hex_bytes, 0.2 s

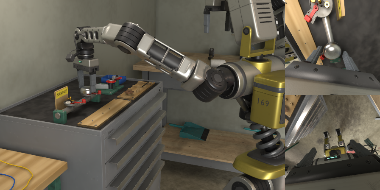R 308 154 1412, 0 100 0, 82 0 57, 110. L -220 375 1309, 1 100 1, -70 0 72, 68. Base. Camera 453, 0 30 95, 100 -1 0

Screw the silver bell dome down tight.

8008008008008008000008007FE8077FC80D2D360D800800800
